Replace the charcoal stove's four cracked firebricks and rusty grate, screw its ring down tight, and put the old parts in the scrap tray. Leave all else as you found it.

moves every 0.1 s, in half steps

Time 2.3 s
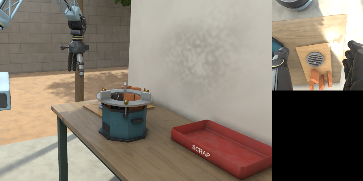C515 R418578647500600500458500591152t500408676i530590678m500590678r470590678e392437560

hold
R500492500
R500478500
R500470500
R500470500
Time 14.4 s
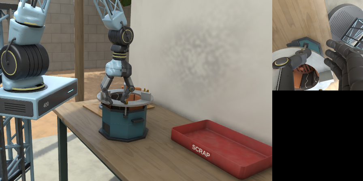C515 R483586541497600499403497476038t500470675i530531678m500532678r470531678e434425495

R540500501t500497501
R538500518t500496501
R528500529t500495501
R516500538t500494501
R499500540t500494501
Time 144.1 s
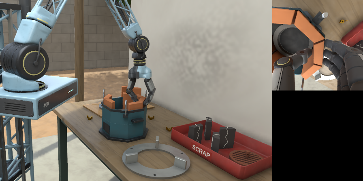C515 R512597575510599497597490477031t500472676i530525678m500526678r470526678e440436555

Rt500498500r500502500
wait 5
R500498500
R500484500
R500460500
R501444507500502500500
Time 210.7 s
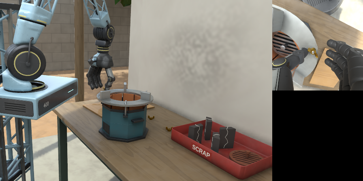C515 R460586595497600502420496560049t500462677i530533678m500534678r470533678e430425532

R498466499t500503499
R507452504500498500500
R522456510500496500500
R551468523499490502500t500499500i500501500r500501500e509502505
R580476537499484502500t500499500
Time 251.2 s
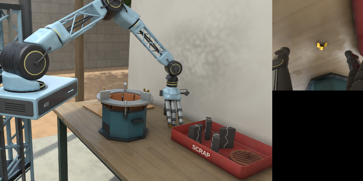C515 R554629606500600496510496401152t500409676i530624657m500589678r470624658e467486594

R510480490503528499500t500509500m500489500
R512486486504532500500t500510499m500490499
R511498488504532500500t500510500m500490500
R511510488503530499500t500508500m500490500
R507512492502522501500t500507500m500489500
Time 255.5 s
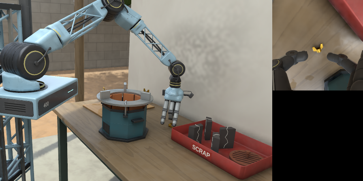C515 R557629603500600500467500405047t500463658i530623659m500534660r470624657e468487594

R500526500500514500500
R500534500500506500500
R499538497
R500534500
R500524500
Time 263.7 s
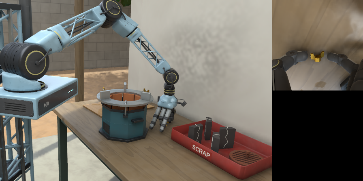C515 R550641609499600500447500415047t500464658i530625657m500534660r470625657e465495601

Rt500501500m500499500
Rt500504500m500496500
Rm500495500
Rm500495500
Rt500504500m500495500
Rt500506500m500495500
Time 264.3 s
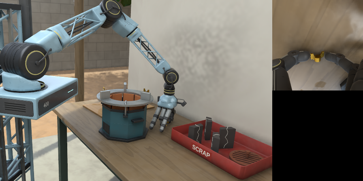C515 R550641609499600500447500415038t500467658i530625657m500528660r470625657e465495601

Rt500505500m500495500
Rt500504500m500495500
Rt500498500m500499500
Rt500500499i500498501m500496498r500498501
Rt500501498i500494505m500495497r500494505
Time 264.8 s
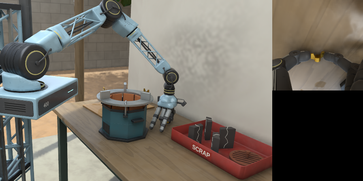C515 R550641609499600500447500415030t500470658i530623658m500524660r470623658e465495601

Ri500493506r500493506
Rt500503499i500492506m500496499r500492506
Rt500503500i500492506m500497500r500492506
Rt500501501i500507494m500501502r500507494
Rt500499501m500498502
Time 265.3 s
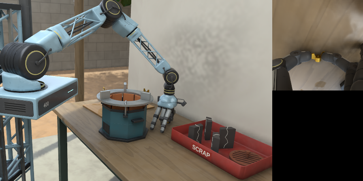C515 R550641609499600500447500415024t500473657i530618662m500520659r470619662e465495601

Rm500497502
Rt500501500m500505501
Rt500497500m500511501
Rt500493500m500517500
Rt500490501m500518500
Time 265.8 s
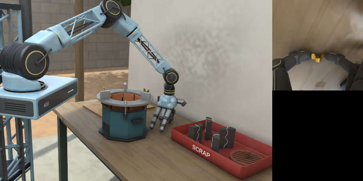C515 R550641609499600500447499415040t500468658i530624657m500531660r470624657e465495601

Rt500493501m500508500
Rt500497500m500501500
R498500499m500497500
R496500498500506500500
R493500496500512500500
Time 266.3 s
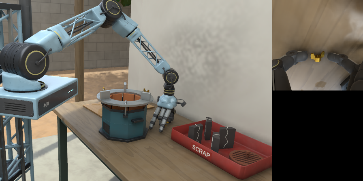C515 R550641608499600500444499417048t500464658i530624657m500535660r470624657e465495601

R495502497500510500500m500499500
R498504499
R500506500
R500506500
hold
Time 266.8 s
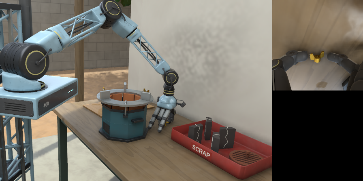C515 R550642608499600499442499419047t500464658i530624657m500534660r470625656e465496601

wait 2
Rt500502500m500497500
Rt500504500m500495500
hold
Rt500503500m500495500
Rt500505500m500495500
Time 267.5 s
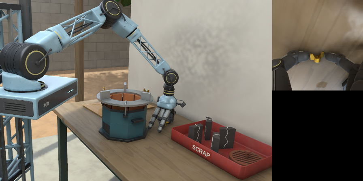C515 R550642608499600499442499419038t500467658i530624657m500529660r470625656e465496601

Rt500505500m500495500
Rm500495500
Rt500504500m500495500
Rt500499499m500498499r500499501
R498504499t500501499i500494505m500496498r500494505
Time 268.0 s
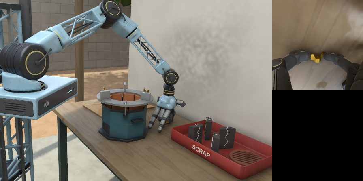C515 R550642608499600499442499419031t500470658i530624657m500525660r470625656e465496601

Ri500493506r500493506
Rt500503499i500492506m500495498r500493506
Ri500492506r500492506
Ri500492506
Ri500492505
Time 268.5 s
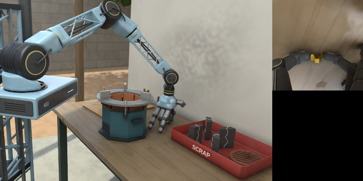C515 R549642608498600499442498419027t500472657i530614665m500522659r470621660e465496601

R500504500t500503500i500492505r500492506
Ri500492505m500497500
R500500500t500502500i500492505
R501494503t500502499i500492505m500497500r500492506
R501486503t500503500i500492505r500492506
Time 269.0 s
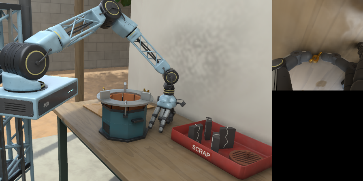C515 R549641608498600499442498419020t500474657i530608669m500518658r470616663e465496602

R500484500t500503500i500492505m500497500r500492506
R500480500t500503500i500493504r500492505
R500480500t500503500m500498500r500492505
R500480500t500501501i500522484m500501502r500514489
R500484500t500504501m500498502
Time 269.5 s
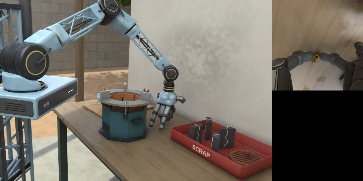C515 R550636608499600500442499419015t500477658i530611667m500516659r470615665e463492600

Rt500505501m500497502
Rt500505500i500508494m500496500
Rt500505500m500495500
Rt500505500m500495500
Rm500495500
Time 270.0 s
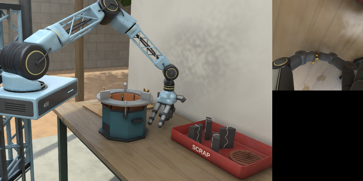C515 R550635608499600500442499419002t500484658i530625657m500510660r470624657e463491600

Rt500500499m500503500
R500494500t500495500m500508500
R500488500t500491500m500512500
R500482500t500489500m500512500
R498478499t500488500m500512500
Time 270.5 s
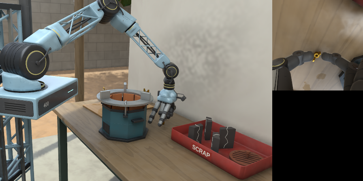C515 R550633608499600500442500419021t500477658i530625657m500521660r470624657e462490600

R498474499t500488502m500512500
R501472498t500489501m500511500
R501474498
R501478498
R500486500
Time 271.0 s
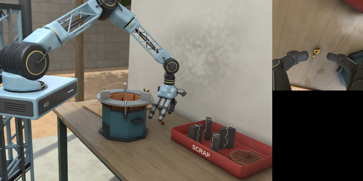C515 R549626608499600500442500419046t500465658i530625657m500534660r470624657e460486599

Rt500499499
hold
hold
R496500503500482500500
R494500506500464500500
R493498508498452499500
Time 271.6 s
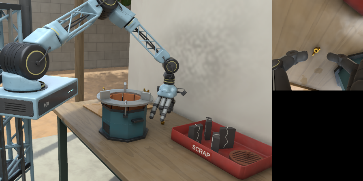C515 R549626609499600500452499412046t500464658i530625657m500534660r470624657e461484598

R493496508497446501500
R491496509497442501500
R491498509499442502500
R492498507499444502500e502490492
R493498508498446499500e499490493
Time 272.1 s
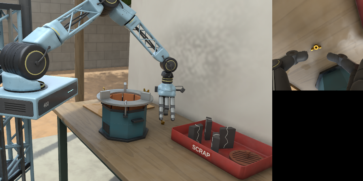C515 R547626611500600498502498400046t500464658i530625657m500534660r470624657e462481595

R491498509498452499500
R492498507500462500500
R498498504500478500500
hold
hold
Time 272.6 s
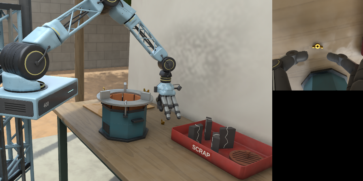C515 R546625612501600497531497405046t500464658i530625657m500534660r470624657e462479593

hold
Rt500499500
Rt500493507i500495504m500507506r500496504
Rt500478518i500484512m500524517r500485512
Rt500460520i500474517m500544518r500473518
Rt500453511i500473516m500547510r500473516
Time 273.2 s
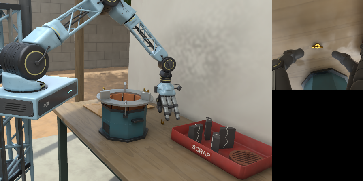C515 R546625612501600497530497405090t500444674i530611667m500558676r470611667e462479593

Rt500468504i500480511r500479511
Rt500483499i500489505
Rt500491498m500504500
Rt500495498
Rt500498498i500498500m500497500r500498500
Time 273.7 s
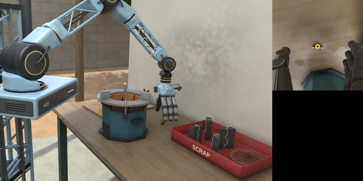C515 R546625612501600497530497405152t500410677i530591678m500590678r470591678e462479593

R498508499t500504499i500495500m500493500r500495500
R498516499t500507500i500492500m500491500r500492500
R501514498t500510500i500490500m500491500r500490500
R501506498t500510500i500490500m500490500r500490500
Rt500509500i500490500m500489500r500490500
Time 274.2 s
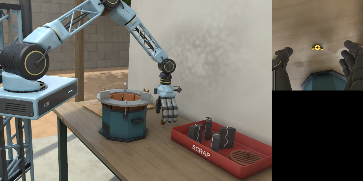C515 R546628612501600497530497405135t500419676i530578678m500577679r470578679e463480593

Rt500507499i500490499m500490499r500490499
Rt500506499i500489499m500490499r500490499
R500498500t500506500i500489500m500490500r500490500
Rt500507500i500489500m500489500r500490500
Rt500508500i500489500m500488500r500489500
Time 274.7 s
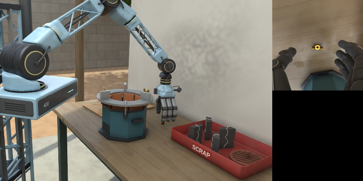C515 R546628612501600497530497405110t500428676i530562678m500561678r470563678e463480593

Rt500509500i500488500m500488500r500488500
Rt500510500i500488500m500489500r500488500
Rt500510500i500488500m500489500r500488500
Rt500510500i500488500m500488500r500488500
Rt500510500i500489500m500488500r500488500
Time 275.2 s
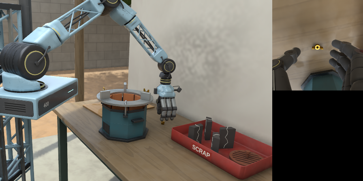C515 R546628612501600497530497405080t500441676i530544678m500544678r470545678e463480593

Rt500510500i500490500m500495500r500489500
Rt500510500i500495500m500495500r500495500
Rt500511500i500496500m500497500r500496500
Rt500512500
Rt500503500i500499500m500499500r500499500
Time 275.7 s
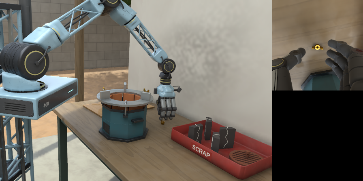C515 R546628612501600497530497405057t500455676i530535678m500536678r470535678e463480593

Rt500506498i500496499m500495499r500495499
Rt500502499i500500501m500499500r500499500
Rt500505500i500501500
Rt500505500i500499500m500499500r500499500
Rt500514498i500493499m500493499r500494499
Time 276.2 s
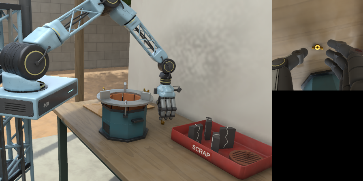C515 R546628612501600497530497405049t500462676i530534678m500534678r470533678e463480593

Rt500501500i500501500m500501500r500501500
Ri500502500
Rt500496501
hold
hold
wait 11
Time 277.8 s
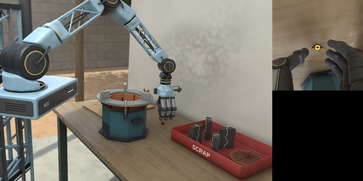C515 R546628612501600497530497405047t500464676i530534678m500534678r470534678e463480593

R498518499500498500500
R498538499t500501500i500499500m500499500r500499500
R498544499t500505500i500495500m500495500r500495500
R498534499t500508500i500492500m500492500
R498518499t500504500i500496500m500496500r500495500
